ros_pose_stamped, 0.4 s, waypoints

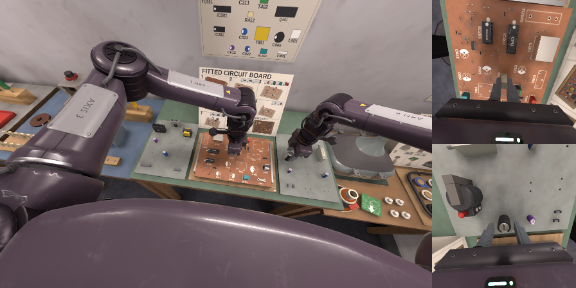R 476 -284 46, 0 0 -100, -100 0 0, 44. L 436 -19 66, 0 0 -100, 100 1 0, 11. Base. Camera 124 8 634, 51 8 -86, 15 -99 0
right_pose: {position: {x: 0.4755, y: -0.2844, z: 0.0456}, orientation: {x: 0.709, y: -0.706, z: 0.000, w: 0.000}}
right_gripper: {position: 0.0435}
left_pose: {position: {x: 0.4357, y: -0.0187, z: 0.0656}, orientation: {x: -0.705, y: -0.709, z: 0.001, w: 0.000}}
left_gripper: {position: 0.0111}
base: {forward: 0.0000, left: 0.0000, turn_left: 0.000}

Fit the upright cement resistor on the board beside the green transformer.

right_pose: {position: {x: 0.4754, y: -0.2845, z: 0.0340}, orientation: {x: 0.709, y: -0.705, z: 0.001, w: 0.000}}
left_pose: {position: {x: 0.4358, y: -0.0189, z: 0.0587}, orientation: {x: -0.705, y: -0.709, z: 0.001, w: 0.000}}
left_gripper: {position: 0.0071}
